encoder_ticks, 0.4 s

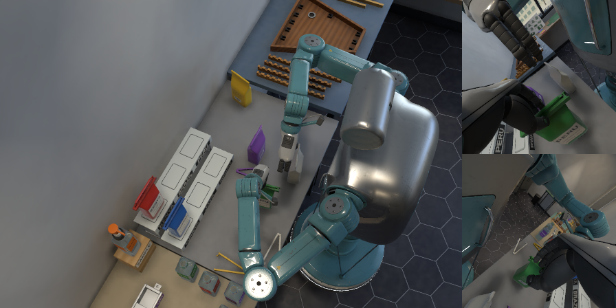R joints 96 12 -76 120 88 -67 13, 283 92 283, 0 0 -100, -10 100 0, 28, tips 15 25 124, 21 68 125, 4 68 125. L joints 70 69 -63 135 95 -63 -18, 342 172 205, 0 0 -100, -18 98 0, 11, tips 15 -33 124, 22 -59 126, 4 -60 125. Torso joints 315. Base. Camera 88 721 1641, 25 -38 -89, -89 -45 -6
3138,2187,1185,3409,3048,1290,2196,28,15,25,124,21,68,125,4,68,125,2846,2828,1331,3581,3131,1336,1846,11,15,-33,124,22,-59,126,4,-60,125,315,0,0,2048

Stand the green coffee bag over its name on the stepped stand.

3135,2188,1183,3410,3046,1292,2195,28,15,25,124,21,69,125,4,68,125,2984,2737,1348,3487,3120,1250,2038,0,17,-50,119,21,-48,122,4,-54,123,316,0,0,2048
